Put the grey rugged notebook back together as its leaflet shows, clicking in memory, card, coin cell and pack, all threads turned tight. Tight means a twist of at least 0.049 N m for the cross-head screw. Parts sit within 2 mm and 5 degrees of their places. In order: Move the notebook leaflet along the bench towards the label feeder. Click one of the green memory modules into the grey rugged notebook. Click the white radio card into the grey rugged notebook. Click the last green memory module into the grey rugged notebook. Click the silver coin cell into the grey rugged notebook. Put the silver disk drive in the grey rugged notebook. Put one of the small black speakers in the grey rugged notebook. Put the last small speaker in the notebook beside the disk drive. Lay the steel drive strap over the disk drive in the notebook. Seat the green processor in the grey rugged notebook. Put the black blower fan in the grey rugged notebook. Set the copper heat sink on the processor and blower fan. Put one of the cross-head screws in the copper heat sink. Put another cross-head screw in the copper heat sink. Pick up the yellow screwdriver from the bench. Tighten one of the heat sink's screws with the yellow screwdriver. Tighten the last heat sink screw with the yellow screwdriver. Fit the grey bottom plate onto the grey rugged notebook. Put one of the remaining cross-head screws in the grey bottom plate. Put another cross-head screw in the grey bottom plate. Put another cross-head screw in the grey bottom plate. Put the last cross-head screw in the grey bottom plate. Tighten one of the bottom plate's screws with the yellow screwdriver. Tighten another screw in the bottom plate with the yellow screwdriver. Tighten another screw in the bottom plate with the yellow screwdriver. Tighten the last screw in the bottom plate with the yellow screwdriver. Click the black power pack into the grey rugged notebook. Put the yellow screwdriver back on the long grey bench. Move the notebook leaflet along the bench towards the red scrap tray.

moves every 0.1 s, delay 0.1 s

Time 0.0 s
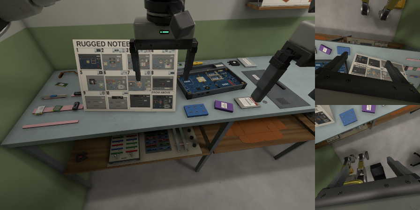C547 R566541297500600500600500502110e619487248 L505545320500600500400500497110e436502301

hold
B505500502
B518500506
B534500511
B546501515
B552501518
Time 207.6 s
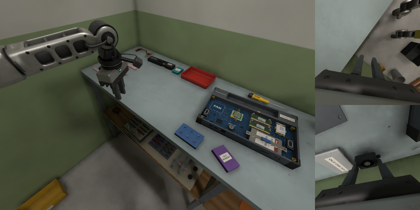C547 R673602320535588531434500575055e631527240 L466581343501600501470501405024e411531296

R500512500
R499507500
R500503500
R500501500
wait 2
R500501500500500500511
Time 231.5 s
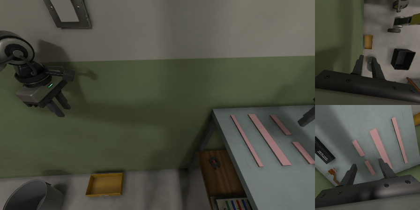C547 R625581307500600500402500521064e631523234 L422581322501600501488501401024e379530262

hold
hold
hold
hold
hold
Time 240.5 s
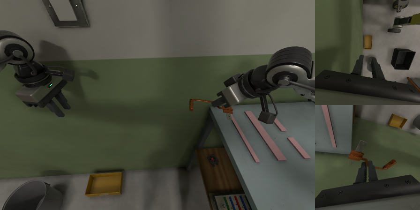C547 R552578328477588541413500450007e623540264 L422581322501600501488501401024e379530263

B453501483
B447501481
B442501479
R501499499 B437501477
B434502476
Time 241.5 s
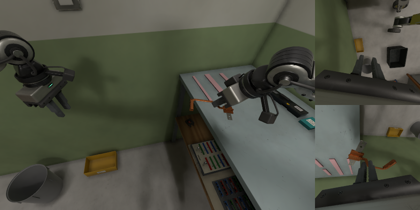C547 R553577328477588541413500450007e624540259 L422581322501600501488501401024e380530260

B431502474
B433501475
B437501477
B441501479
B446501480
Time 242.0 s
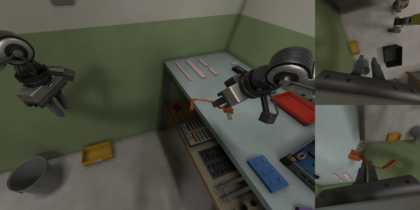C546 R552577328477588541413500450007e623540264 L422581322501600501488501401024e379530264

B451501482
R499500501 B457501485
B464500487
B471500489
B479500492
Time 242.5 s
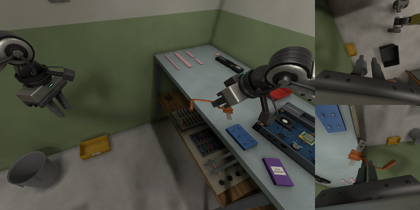C546 R552577329477588541413500450007e623540265 L422581322501600501488501401024e379530264

B486500495
hold
hold
hold
hold
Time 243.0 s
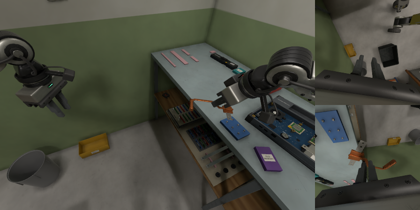C546 R552577329477588541413500450007e623540265 L422581322501600501488501401024e379530263

R500500499
hold
hold
hold
R509501500500502500500
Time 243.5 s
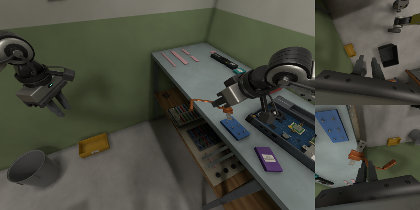C547 R552577328477588541413500450007e623540264 L422581322501600501488501401024e379530263

R520502501500506500500
R536505502500510500500
R550507503500514500500
R561508503500518500500
R567509503500519500500
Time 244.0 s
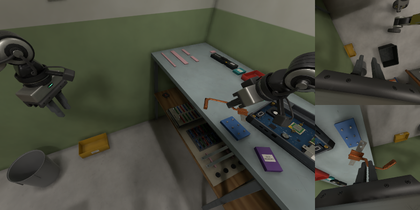C547 R570580330484588544406500466007e627536255 L422581322501600501488501401024e379530263

R569509503500520500500
R569509502500520499500
R569509502500520499500
R569510502500519500500
R568510502500519500500
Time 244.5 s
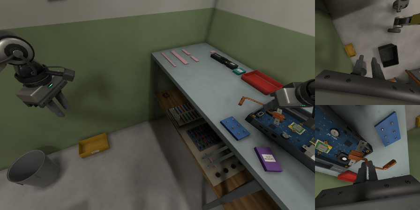C547 R603585331500588547400500499007e631525239 L422581322501600501488501401024e379530263

R566510502500519499500
R555511502500516499500
R541513501500512500500
R524515500500507500500
R511514500
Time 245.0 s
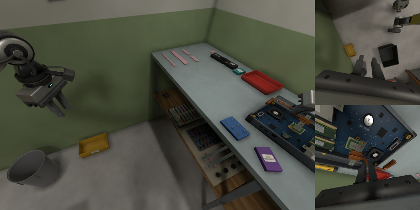C547 R636591332514588544405500530007e631524237 L422581322501600501488501401024e379530263

R503511500500501499500
R500507501
R499504500
hold
hold
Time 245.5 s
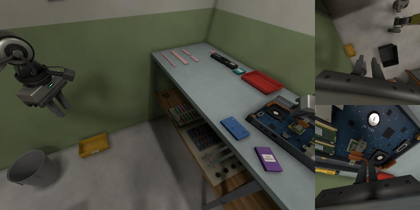C547 R638596332516588544405501532007e631526239 L422581322501600501488501401024e379530263

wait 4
R500499501
hold
hold
hold
R500502501
R500505501
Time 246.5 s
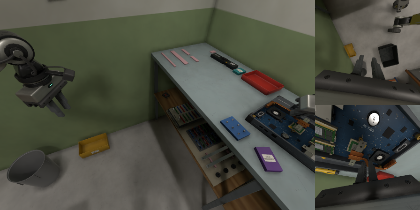C547 R638596332516588544405501532007e631526239 L422581322501600501488501401024e379530263

R500509500
R500511500
R500511501501501500500
R500509501
R500505500
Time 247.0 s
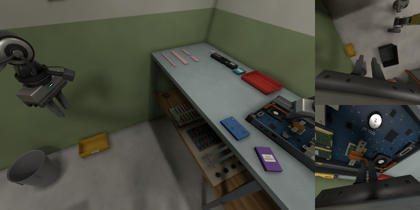C547 R638601332516588544405501533007e631527240 L422581322501600501488501401024e379530263

R500504500
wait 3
R500500500
R500497499
R500496499
hold
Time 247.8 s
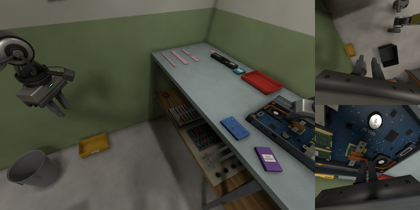C547 R638600332516588544405501533007e631527240 L422581322501600501488501401024e379530263

R499501500
R499504500
R500505500
R500503500
hold
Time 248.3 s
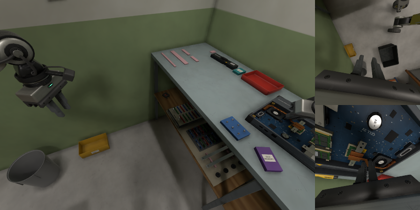C546 R638601332516588545405501533007e631527240 L422581322501600501488501401024e379530263

hold
hold
R500502500
R500501500
R500500500
R500499499
R501498499
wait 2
R500501500
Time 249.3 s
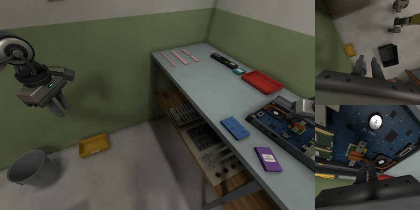C547 R638601332516588545405501533007e631527240 L422581322501600501488501401024e379530263

hold
R500502500
R500502500
R500503500
R500502499499500500500
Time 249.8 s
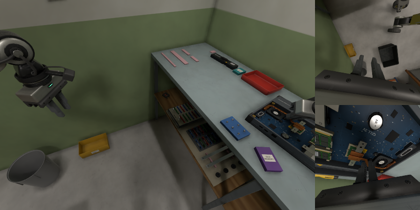C547 R638601332516588545405501533007e631527240 L422581322501600501488501401024e379530263

R500503499
R500502500
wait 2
R500501500
R500502500500500500510
R500502500500500500507
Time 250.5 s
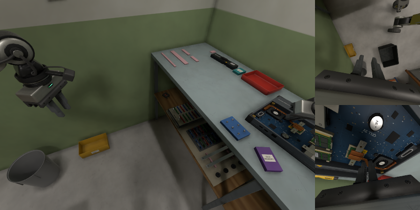C547 R638602332516588544405501533007e631528240 L422581322501600501488501401024e379530263

hold
hold
R500498500
R500493500
R499487499
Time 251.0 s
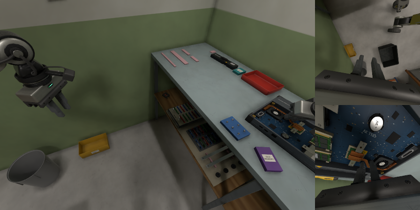C547 R638602332516588544405501533014e631528240 L422581322501600501488501401024e379530263

R496481495498496501500
R491478489495490502508
R485483479490482502500
R479491469485475502500
R475497463482470501500
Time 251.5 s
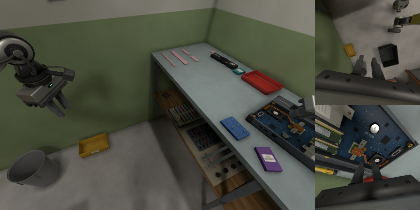C547 R635594328510591541403501523022e631523236 L422581322501600501488501401024e379530263

R474500460481468500500
R475502459482468498500e500498496
R477503462484470496500e500500496
R483506471487477495500
R490509480491485496500
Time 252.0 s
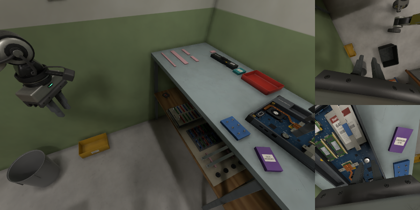C547 R621593306497600509407501463022e631519232 L422581322501600501488501401024e379530263

R495509490495492498500
R498507496
R499504500
hold
hold
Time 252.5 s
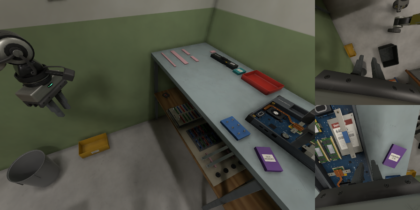C547 R618596301500600500414500449022e631520233 L422581322501600501488501401024e379530263

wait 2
R500502500
R500505500
R500509499
R500512499
R500512499
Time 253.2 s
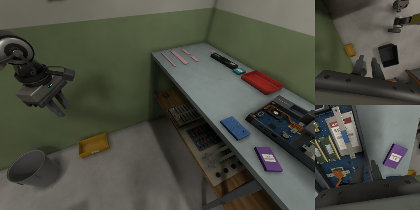C547 R618598301500600500414500450022e631521234 L422581322501600501488501401024e379530263

R500510500
R500506500
R499503500
hold
hold
